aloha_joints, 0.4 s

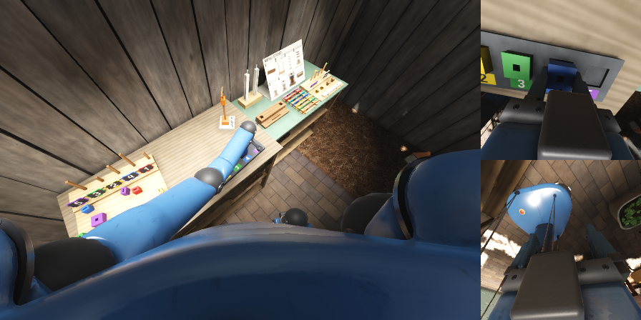R joints -9 -48 135 0 -86 9, 150 -205 856, 1 0 -100, 0 -100 0, 94. L joints -35 40 44 -9 -81 73, 581 -87 861, 13 10 -99, 60 -80 0, 49. Torso joints 741. Base. Camera 94 -9 1648, 47 -7 -88, -14 -99 0
[-0.603, 0.696, 0.772, -0.161, -1.418, 1.270, 0.52, -0.159, -0.841, 2.350, 0.000, -1.504, 0.160, 1.00, 0.741, 0.000, 0.000, 0.000]

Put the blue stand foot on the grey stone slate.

[-0.603, 0.694, 0.764, -0.161, -1.408, 1.271, 0.42, -0.158, -0.840, 2.350, 0.000, -1.504, 0.159, 1.00, 0.741, 0.000, 0.000, 0.000]
